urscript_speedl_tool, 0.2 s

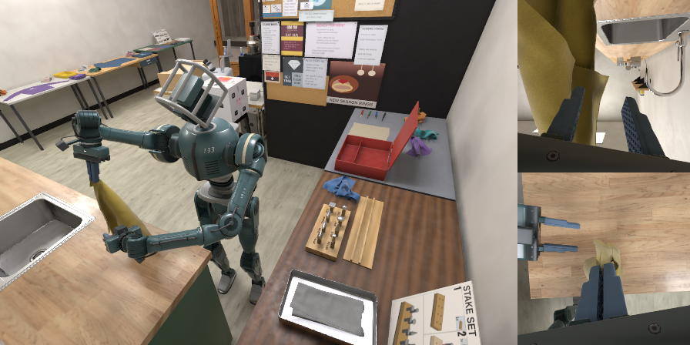R -625 516 691, -17 93 -33, -95 -6 31, 2. L -593 707 600, -78 31 55, -62 -26 -74, 42. Base. Camera 1005, -4 61 79, 100 7 0

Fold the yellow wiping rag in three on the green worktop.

speedl(in_tool([0.000, 0.000, 0.000, 0.00, 0.00, 0.00]), a=5) # right
rq_move(255) # right
speedl(in_tool([0.007, -0.002, 0.044, 0.00, 0.00, 0.00]), a=5) # left
rq_move(158) # left
set_base([0.000, 0.000, 0.00])
